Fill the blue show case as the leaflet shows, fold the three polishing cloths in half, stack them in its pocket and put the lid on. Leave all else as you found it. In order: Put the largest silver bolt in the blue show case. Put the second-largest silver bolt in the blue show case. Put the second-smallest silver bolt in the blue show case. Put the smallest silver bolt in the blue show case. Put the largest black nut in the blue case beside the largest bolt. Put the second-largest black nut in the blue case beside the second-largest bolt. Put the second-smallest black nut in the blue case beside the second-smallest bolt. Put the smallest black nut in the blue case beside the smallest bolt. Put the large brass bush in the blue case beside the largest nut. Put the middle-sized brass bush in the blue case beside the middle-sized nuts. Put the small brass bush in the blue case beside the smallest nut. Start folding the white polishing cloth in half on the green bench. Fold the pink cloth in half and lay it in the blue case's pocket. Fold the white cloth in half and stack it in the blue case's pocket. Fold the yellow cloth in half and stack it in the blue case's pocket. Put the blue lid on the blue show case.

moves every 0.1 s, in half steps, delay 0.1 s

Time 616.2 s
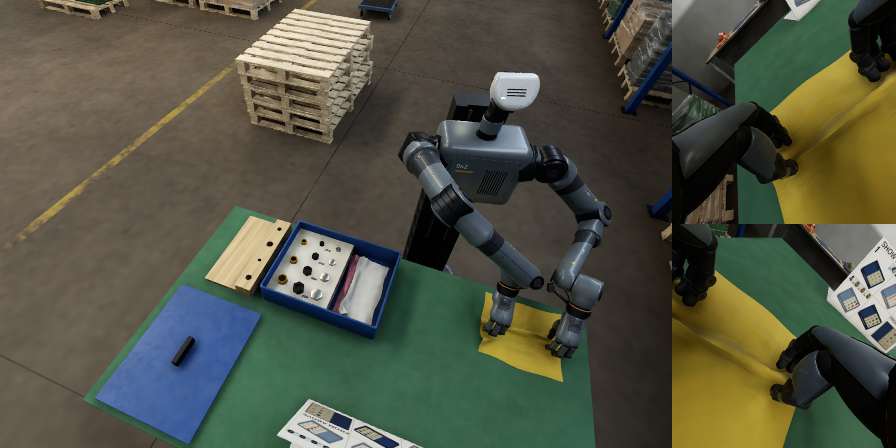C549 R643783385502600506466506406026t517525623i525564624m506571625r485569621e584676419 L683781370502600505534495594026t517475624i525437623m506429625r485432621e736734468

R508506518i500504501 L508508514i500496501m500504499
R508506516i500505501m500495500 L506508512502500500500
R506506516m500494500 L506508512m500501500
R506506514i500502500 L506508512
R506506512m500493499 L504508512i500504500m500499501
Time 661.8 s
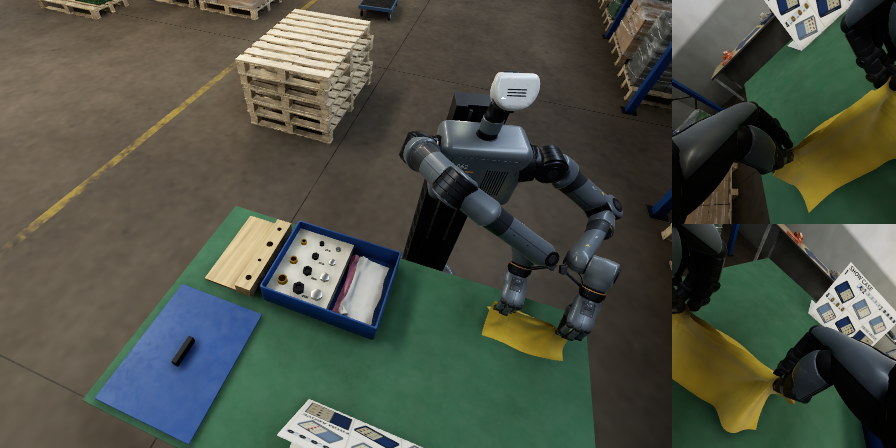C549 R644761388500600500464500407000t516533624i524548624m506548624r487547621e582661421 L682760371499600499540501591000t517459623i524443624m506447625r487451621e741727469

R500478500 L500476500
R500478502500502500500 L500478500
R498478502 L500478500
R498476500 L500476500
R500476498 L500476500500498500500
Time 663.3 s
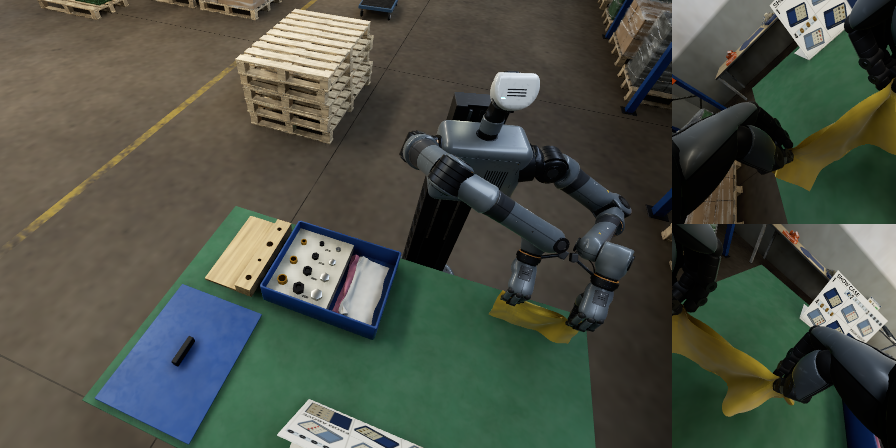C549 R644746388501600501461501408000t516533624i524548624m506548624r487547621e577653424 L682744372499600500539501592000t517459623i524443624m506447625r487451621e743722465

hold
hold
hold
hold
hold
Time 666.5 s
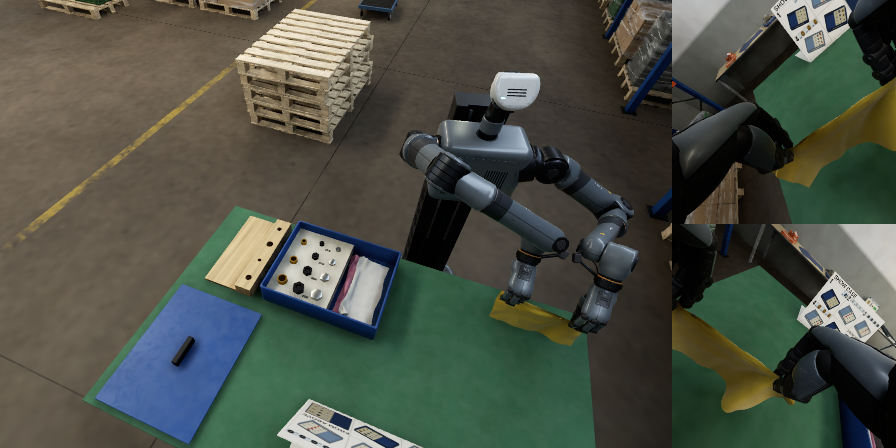C549 R642743386500600501460501408000t516533624i524548624m506548624r487547621e575652425 L681742369500600499541501591000t517459623i524443624m506447625r487451621e743721461

R494500500 B500500446
R492500500 L492498498 B500500437
B500500432
B500500431
B500500434
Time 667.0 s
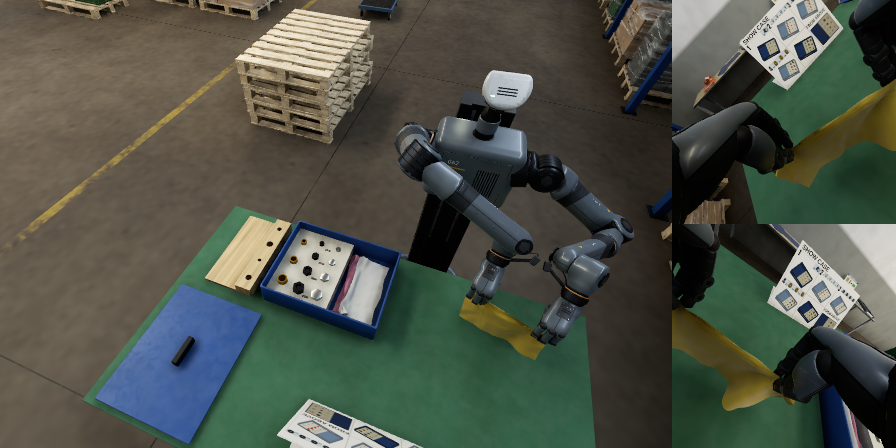C549 R614743386501600501441501419000t516533624i524548624m506548624r487547621e559652437 L648742360500600499560501580000t517459623i524443624m506447625r487451621e731721438

B500500442
B500500453
L502500500 B500500466
R502498500500500502500 L504500500 B500500482
R504498500 L506500500
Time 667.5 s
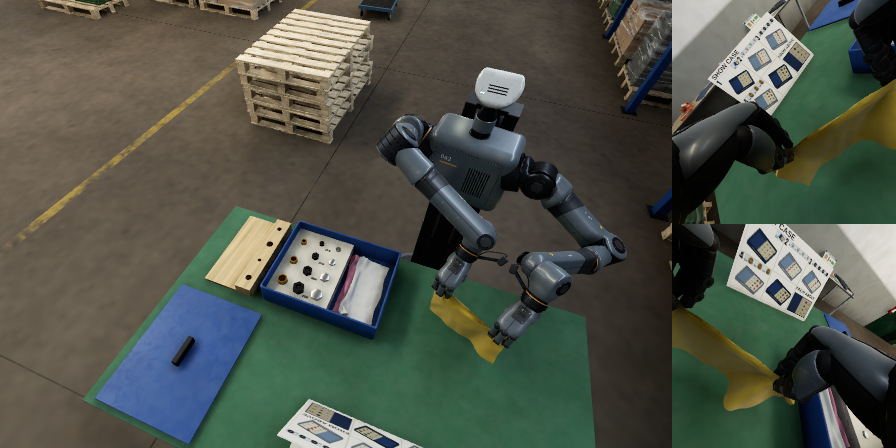C549 R591743391501600501427501432000t516533624i524548624m506548624r487547621e546652452 L620742359500600499574501568000t517459623i524443624m506447625r487451621e714721418

R506500498
hold
hold
hold
R498500502
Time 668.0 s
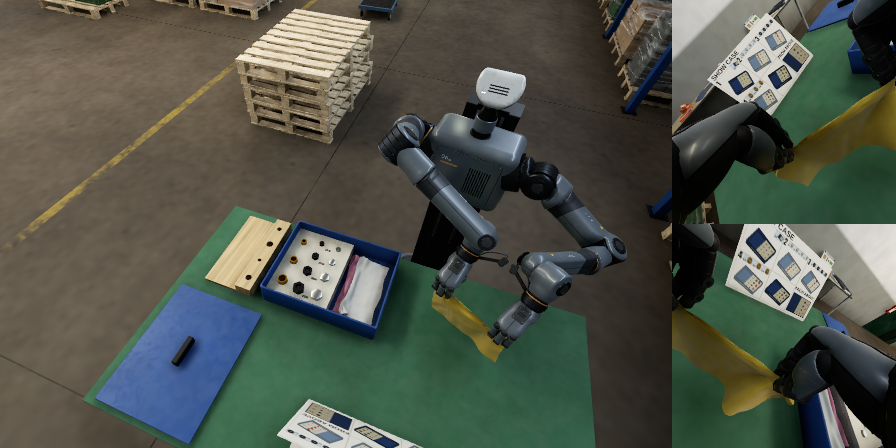C549 R592743390500600501427500432000t516533624i524548624m506548624r487547621e546652453 L621742359500600499574501568000t517459623i524443624m506447625r487451621e714721418

hold
hold
hold
hold
hold
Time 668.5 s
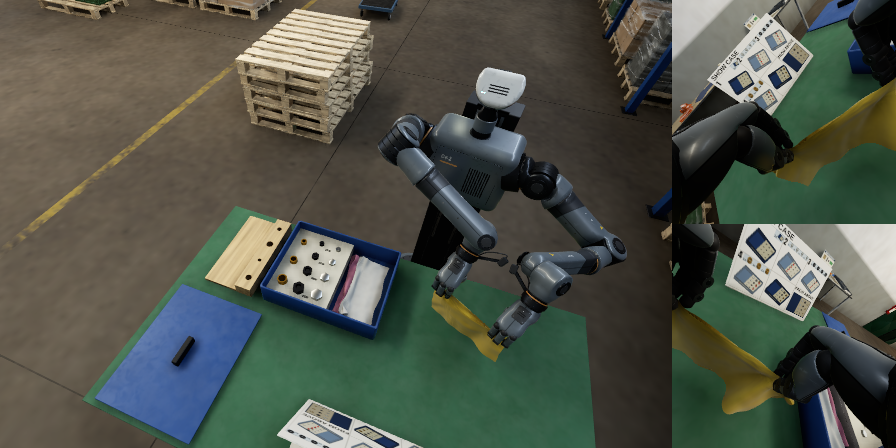C549 R592743390500600501427500432000t516533624i524548624m506548624r487547621e546652453 L621742359500600499574501568000t517459623i524443624m506447625r487451621e714721418

hold
hold
hold
hold
hold
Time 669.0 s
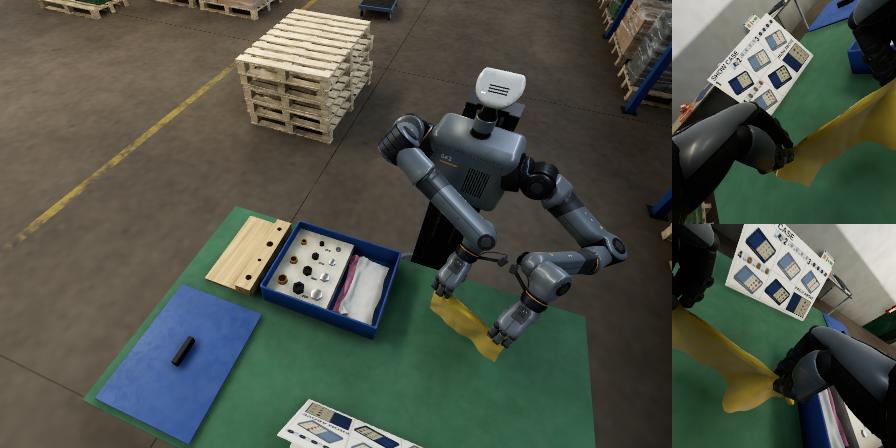C549 R592743390500600501427500432000t516533624i524548624m506548624r487547621e546652453 L621742359500600499574501568000t517459623i524443624m506447625r487451621e714721418

hold
hold
hold
hold
hold
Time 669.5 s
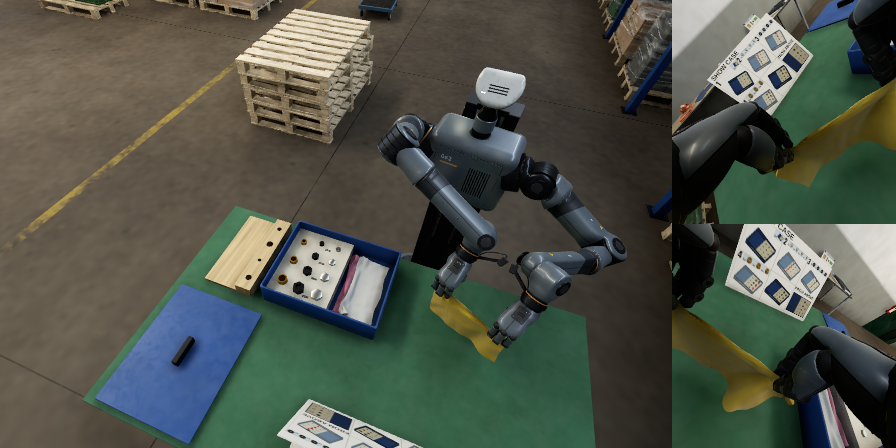C549 R592743390500600501427500432000t516533624i524548624m506548624r487547621e546652453 L621742359500600499574501568000t517459623i524443624m506447625r487451621e714721418

hold
hold
hold
R496498502500502500500 L494498500500502500500
R490496502500504500500 L486496498500504500500
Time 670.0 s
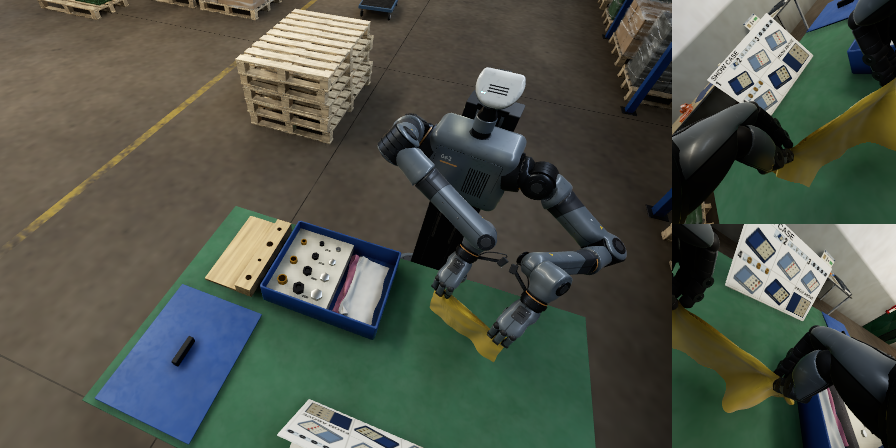C549 R592743390500600501427500432000t516533624i524548624m506548624r487547621e546652453 L621742359500600499574501567000t517459623i524443624m506447625r487451621e714721418

R486494502500506500500 L480494496500506500500
R484492502500508500500 L474492496500508500500
R480490504500510500500 L470490496500508500500
R478490504500510500500 L466490494500510500500
R474488504500512500500 L460488492500512500500
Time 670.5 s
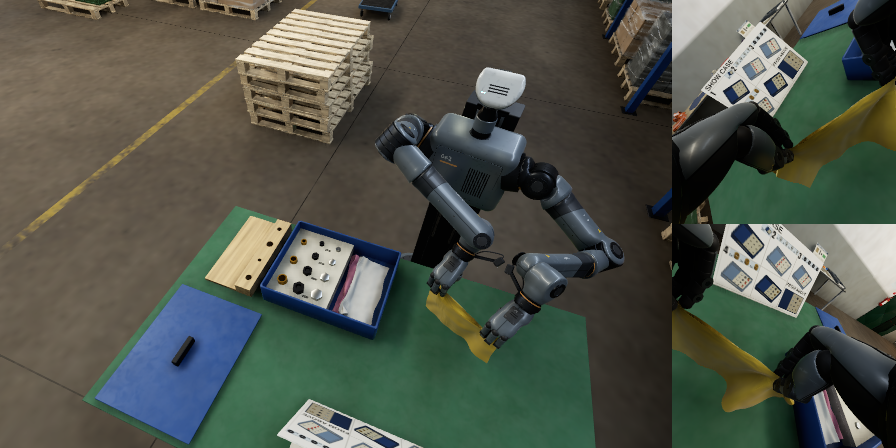C549 R588741391500600501422500437000t516533624i524548624m506548624r487547621e545651454 L614740357500600499578500562000t517459623i524443624m506447625r487451621e710720414

R470486504500514500500 L454486492500514500500
R470486504500514500500 L450486492500514502500
R468486506500514500500 L448486492500514502500
R468484506500514500500 L448484492500516500500
R468484504500516500500 L448484494498516500500
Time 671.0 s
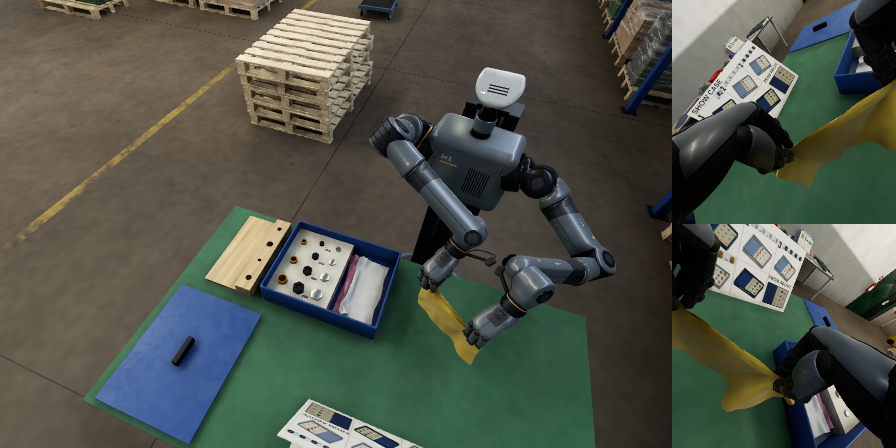C549 R579738392500600500415500448000t516533624i524548624m506548624r487547621e541649457 L601736355500600500586500551000t517459623i524443624m506447625r487451621e699720405

R468486506500516500500 L448484496498516500500
R470486510502518500500 L448486498500516500500
R476488514502520500500 L450488502500518502500
R480492520500520502500 L454490508500520502500
R488494526500520502500 L458494516500520500500
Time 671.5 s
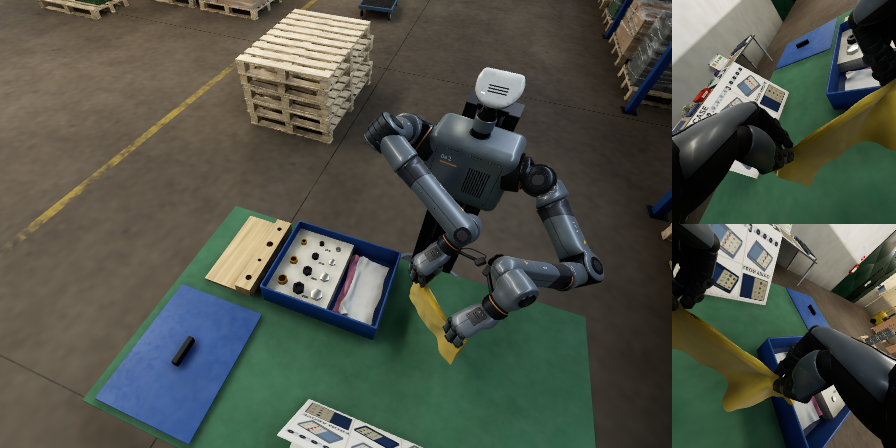C549 R572734395500600501407501464000t516534624i524548624m506548624r487547621e537648459 L586732355500600500593501536000t517459623i524443624m506447625r487451621e686718398

R494496530500520500500 L462496522500520500500
R496498534500520500500 L466498524500520502500
R498498534500520500500 L470498526500520502500
R500498534500520500500 L470498528500520500500
R502498534500520500500 L470498530500520500500
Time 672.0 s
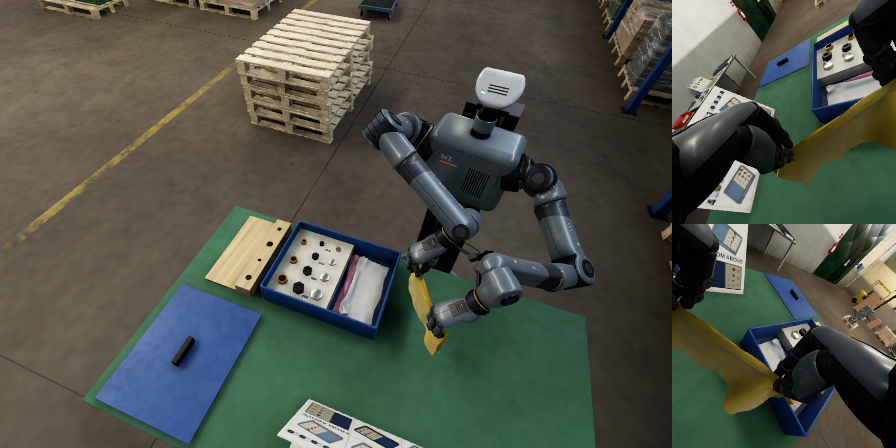C549 R570733403500600500402500482000t516534624i524548624m506548624r487547621e536646461 L577732361499600500599501517000t518459623i524443624m506447625r487451621e678718396

R502500534500520500500 L470500530500520500500
R502500532500520500500 L470500530500520500500
R500500532502520500500 L470500532500520500500
R500500532502522500500 L470500532500520500500
R500502532500522500500 L470500532500520502500
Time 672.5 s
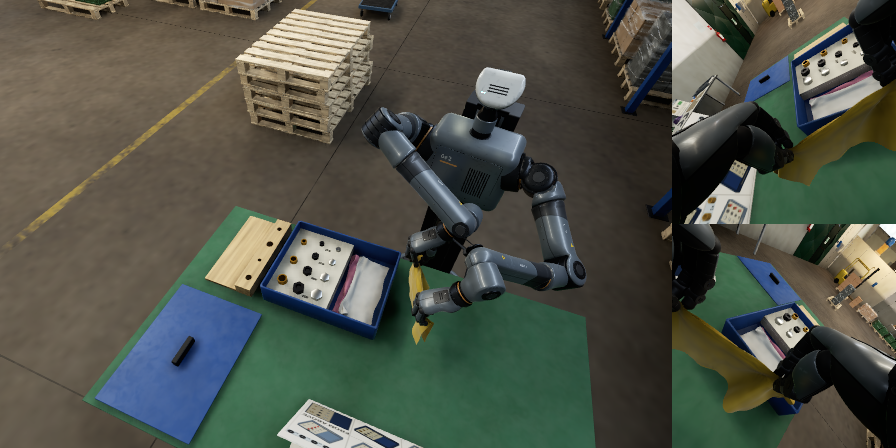C549 R570733413500600500400500502000t516534624i524548624m506548624r487547621e535646462 L568732369500600500600500497000t518459623i524443624m506447625r487451621e671717394

R500504532500520500500 L468504534500520502500
R498510532502520500500e498498502 L468508536500520500500
R496514530502518500500 L468514536500520500500
R492522528500516500500 L468522534500516500500
R490528526500514500500 L470526530500512500500
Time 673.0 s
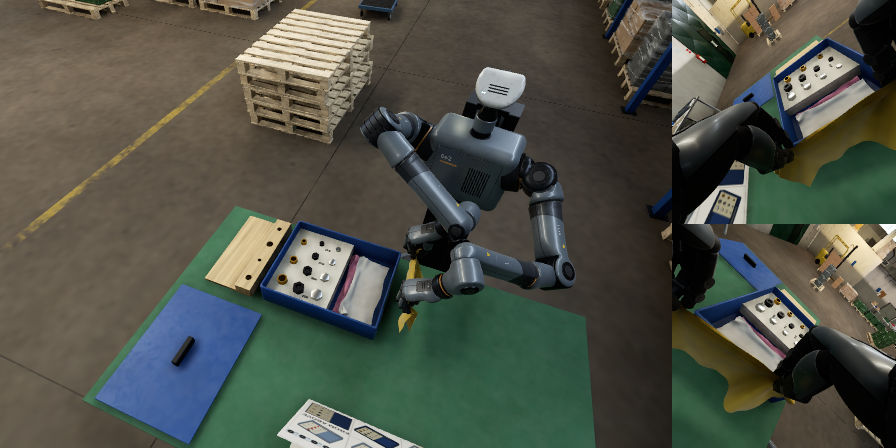C549 R570736421500600501402500521000t516534624i524548624m506548624r487547621e534646463 L559734379499600500598501478000t518459623i524443624m506447625r487451621e664718394

R486530524500510500500 L472528526500510500500
R482530522500506500500 L472530524500508500500
R476526520500504500500 L468528522
R470522518500504500500 L466522520500504502500
R466520518 L464520518
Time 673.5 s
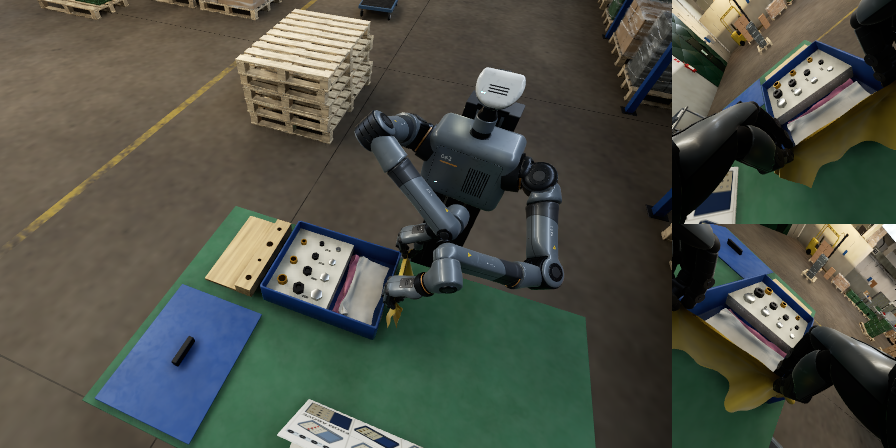C549 R564743427500600500404500528000t516534624i524548624m506548624r487547621e530649463 L551742386499600500596501471000t518459623i524443624m506447625r487451621e657721396

R464516516 L462516518
R462516514 L462516516500500500500
R464518514 L464518514
R468522512 L468522512
R474524510 L474526510
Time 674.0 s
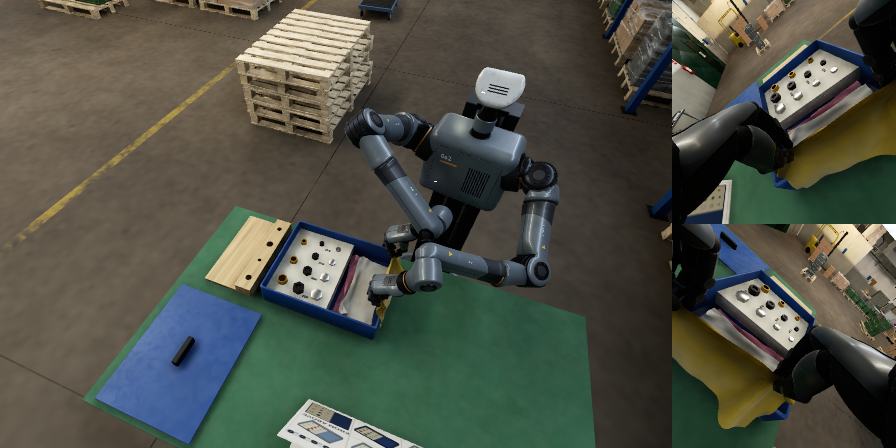C549 R554749431500600500404500529000t516534624i524548624m506548624r487547621e524650468 L541747390499600500595501470000t518459623i524443624m506447625r487451621e648721398

R482524508 L482526506
R486524506 L486524506
R490522504 L490520504
R492518504 L492518502
R494514502 L494514502
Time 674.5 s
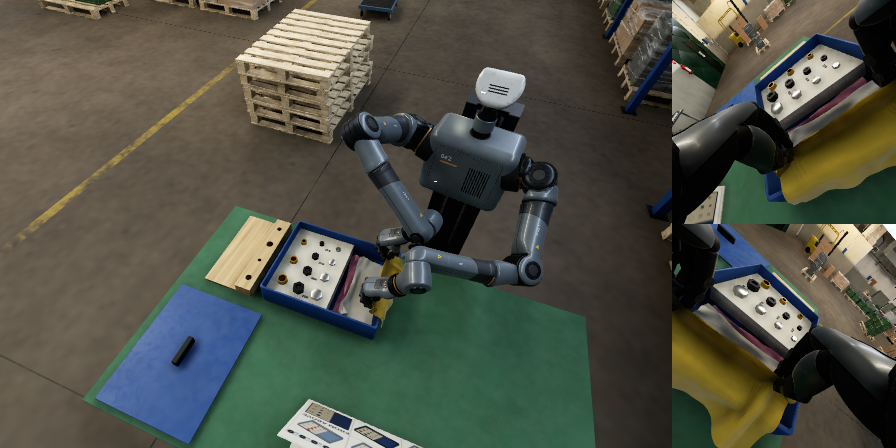C549 R550755433500600500404500529000t516534624i524548624m506548624r487547621e521653468 L536754392499600500595501470000t518459623i524443624m506447625r487451621e644723400

R496510502 L496510502
R498504502 L498506502
hold
hold
hold
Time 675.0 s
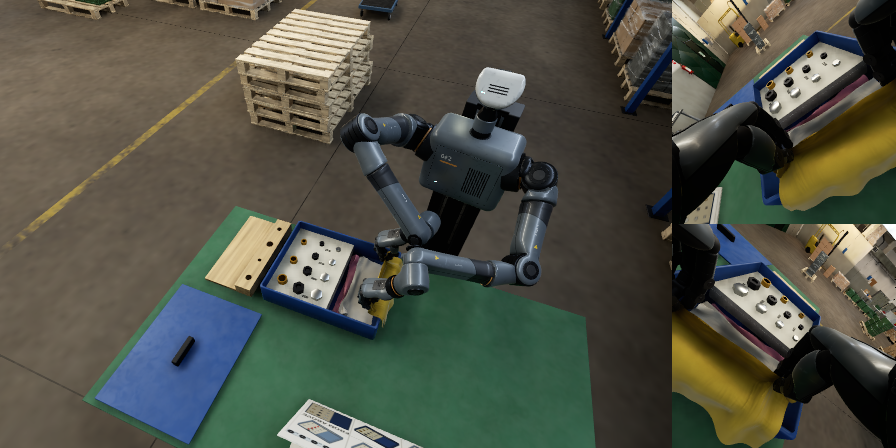C549 R549757433500600500404500529000t516534624i524548624m506548624r487547621e521655468 L535756392499600500595501470000t518459623i524443624m506447625r487451621e644724401

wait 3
R498506502 L500504500
R496510502 L498510502
R496514502 L496514502
R494516502e504506494 L494516502
R494518502e504504494 L494518502
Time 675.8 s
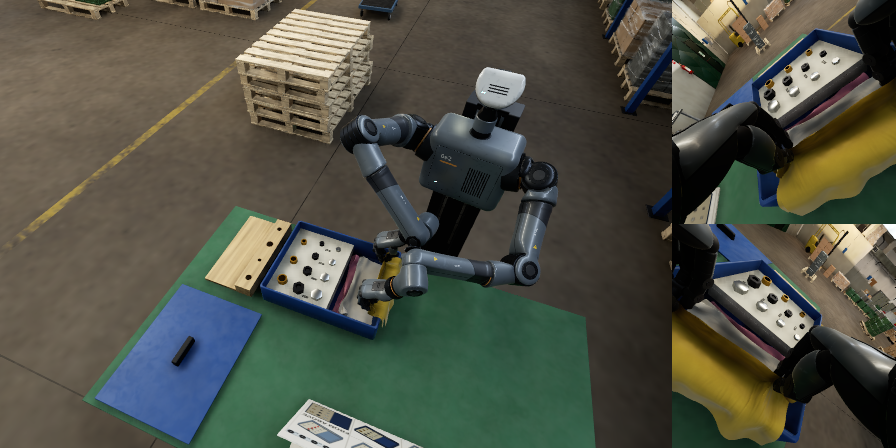C549 R548760434500600500404500529000t516534624i524548624m506548624r487547621e520656468 L535758392499600500595501470000t518459623i524443624m506447625r487451621e643724401

R494520502 L494520502
R492522502 L494522504
R492522502 L492522504
R490520504 L490522504
R490520504 L490520504
